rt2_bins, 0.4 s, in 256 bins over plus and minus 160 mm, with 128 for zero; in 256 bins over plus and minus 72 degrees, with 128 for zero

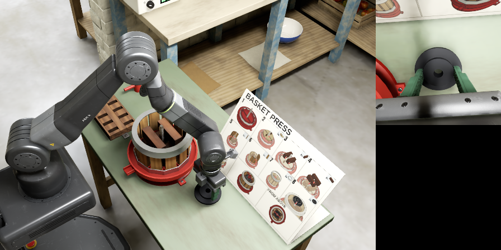R 498 -294 30, 0 0 -100, 2 -100 0, 57. Base. Camera -5 -865 1210, 39 54 -75, 82 -58 1

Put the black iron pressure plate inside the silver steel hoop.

0 126 134 198 128 128 128 147 128 128 128
